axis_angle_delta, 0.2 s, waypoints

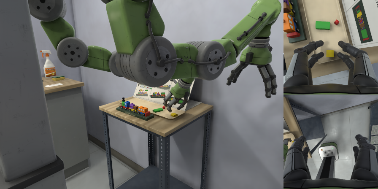R 592 -289 205, 14 9 -99, -19 -97 -12, 126, tips 18 -74 147, 18 74 147, -18 74 147, -18 -74 147. L 576 48 53, 13 50 -86, 97 -26 0, 37, tips 18 27 147, 18 -27 147, -18 -27 146, -18 27 147. Base. Camera -179 -492 389, 67 68 -28, 70 -71 -4

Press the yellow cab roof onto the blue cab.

right position: 0.0 0.0 0.0
left position: 0.0 0.1 -0.5; thumb: 0.0 0.0 0.0; index: 0.0 0.0 0.0; middle: 0.0 0.0 0.0; ring: 0.0 0.0 0.0
base: 0.0 0.0 0.0
